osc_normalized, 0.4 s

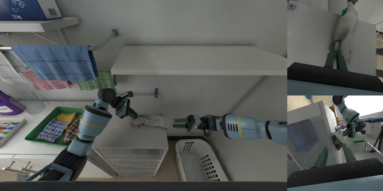R 454 -188 890, 4 100 -7, 0 7 100, 45. L 492 52 919, 1 -60 -80, -100 -1 -1, 10. Base. Head 0 43. Camera 153 0 1396, 73 0 -68, 0 -100 0

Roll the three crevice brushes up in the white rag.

[0.028, 0.120, 0.023, 0.000, 0.000, 0.000, -0.16, 0.000, 0.000, 0.000, 0.000, 0.000, 0.000, 0.90, 0.000, 0.000, 0.000, 0.000, 0.000]
